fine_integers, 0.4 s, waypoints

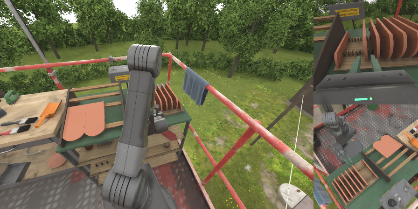R 447 -292 108, 90 -19 -38, -20 -98 0, 30. Base. Camera -95 -42 693, 67 -36 -65, -47 -88 0
44694,-29154,10764,25116,-2624,16744,3016,0,0,0

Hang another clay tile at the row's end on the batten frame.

55597,-31376,10761,25115,-2623,16744,3016,6,-7,-1
